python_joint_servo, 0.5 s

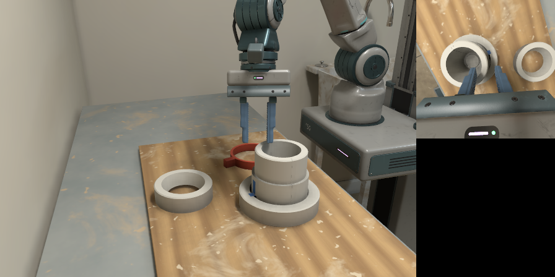R joints -1 26 41 104 -11 43 -28, 482 320 149, 8 26 -96, 95 -30 0, 34. Torso joints 504. Base. Camera 703 919 416, -19 -90 -39, -97 22 -3
arm.servo_j([-0.022, 0.455, 0.714, 1.812, -0.195, 0.753, -0.484])
arm.gripper.move(0.034)
torso.move(0.504)
base.move(0.000, 0.000, 0.000)

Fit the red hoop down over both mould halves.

arm.servo_j([-0.069, 0.382, 0.478, 1.911, -0.224, 0.796, 0.026])
arm.gripper.move(0.040)
